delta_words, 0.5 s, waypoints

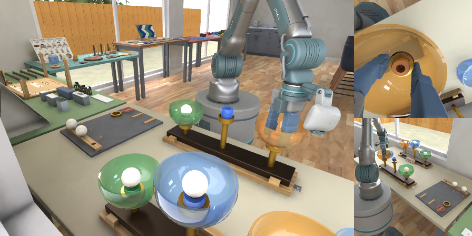R 315 331 523, 1 100 -6, 21 -6 -98, 54. Base. Camera 484, 0 44 90, 100 -1 0

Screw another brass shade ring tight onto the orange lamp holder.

R right 0 cw 4 close 9 B500500500
